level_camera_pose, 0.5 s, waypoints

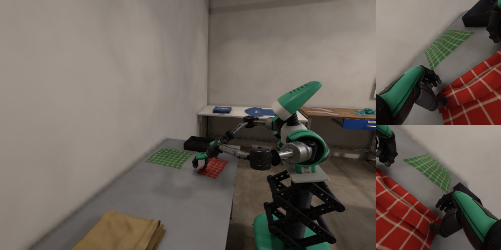R 182 641 1326, -14 99 5, -92 -15 37, 43, tips 15 17 124, 21 76 126, 4 76 125, -12 77 122, -28 78 109. L 78 641 1143, -13 99 8, 85 15 -50, 37, tips 15 -21 125, 21 -73 126, 4 -71 125, -13 -74 122, -28 -75 109. Base. Camera 681, 0 29 96, 100 1 0
R546660582486599505408485537043t500500500i500500500m500500500r500500500l500500500 L520660536487599508585515450037t500500500i500500500m500500500r500500500l500500500 B500500500

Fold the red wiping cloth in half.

R547660581492600502409492540038t500503500i500498500m500498500r500497500l500499500 L521660535492600505585509449031t500497500i500503499m500502500r500503499l500503500
